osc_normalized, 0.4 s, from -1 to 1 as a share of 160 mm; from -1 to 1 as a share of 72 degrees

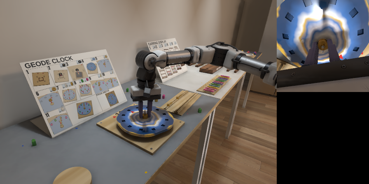R 684 315 59, 0 0 -100, 43 90 0, 23. Base. Camera 203 750 426, 71 -59 -38, -63 -77 1

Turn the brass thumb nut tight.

[0.000, 0.000, 0.000, 0.001, -0.001, -0.060, 0.78, 0.000, 0.000, 0.000]
